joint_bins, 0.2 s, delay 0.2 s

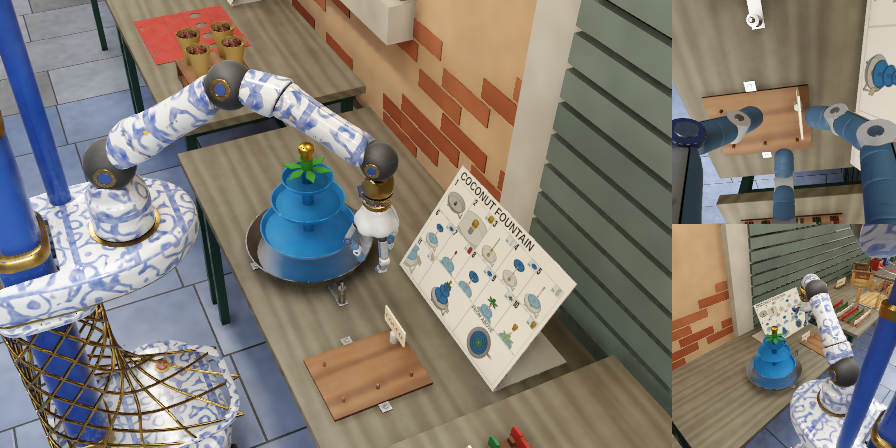R joints 24 49 -26 68 20 67 -12, 516 -356 953, 0 -1 -100, 79 -61 0, 41, tips 0 -28 146, 25 14 147, -24 14 147. Torso joints 541. Base. Camera -23 -1359 2046, 31 69 -66, 91 -41 0

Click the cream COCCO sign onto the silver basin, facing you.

137 139 136 116 125 126 100 73 128 128 128 128 128 128 128 128 128 128 128 128 128
